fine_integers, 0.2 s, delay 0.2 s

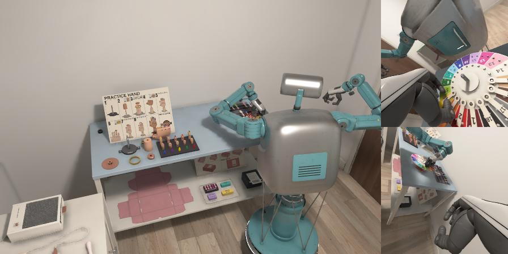R 401 -351 166, 0 0 -100, 67 74 0, 8, tips 17 31 106, 18 63 108, 6 43 74. L 462 96 59, 2 -1 -100, 71 71 1, 9, tips 18 -29 107, 18 -62 108, 6 -44 70. Base. Camera -1197 705 1221, 81 -8 -58, -11 -99 -2
40063,-35098,16552,-11323,-29275,6,761,1735,3081,10647,1788,6348,10818,640,4335,7384,46171,9574,5857,11953,28776,-71,855,1752,-2950,10652,1805,-6215,10820,639,-4394,7001,0,0,0

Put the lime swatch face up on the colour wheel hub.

40061,-35097,16552,-11323,-29275,6,793,1734,3074,10648,1785,6340,10809,639,4342,7403,46765,9808,10916,10330,29388,-43,808,1755,-2991,10659,1785,-6321,10819,639,-4392,7375,-1,-10,1
